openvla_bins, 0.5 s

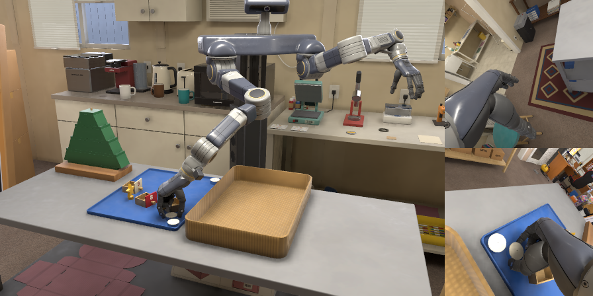R -167 215 1272, 0 95 31, -99 4 -12, 21, tips 15 21 125, 15 70 126, 6 43 74, -10 40 66, -21 39 60. L 735 -222 1600, 0 95 32, -32 -30 90, 96, tips 15 12 123, 21 -106 124, 4 -106 125, -13 -107 122, -28 -104 102. Base. Camera 629, 0 -95 -32

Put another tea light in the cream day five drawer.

128 106 121 128 123 126 14 128 130 127 128 125 127 128 127 124 128 128 124 128 129 124 128 128 128 128 128 128 255 128 128 128 128 128 128 128 128 128 128 128 128 128 128 128 128 128 128
